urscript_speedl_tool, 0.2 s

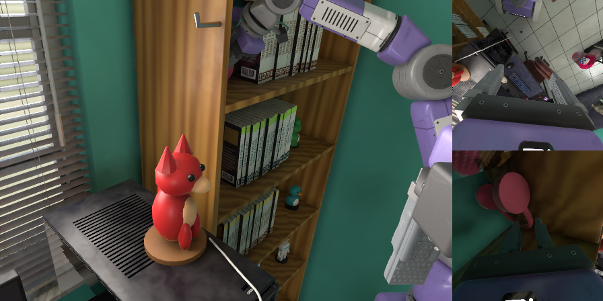R -12 178 774, -56 72 41, 41 67 -62, 31. L 154 188 132, 0 100 0, 5 0 -100, 94. Camera 1600, 3 46 89, 100 -7 0

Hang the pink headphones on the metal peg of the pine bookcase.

speedl(in_tool([-0.001, -0.013, 0.066, -0.13, 0.14, -0.47]), a=5) # right
rq_move(171) # right
speedl(in_tool([0.000, 0.000, 0.000, 0.00, 0.00, 0.00]), a=5) # left
rq_move(0) # left
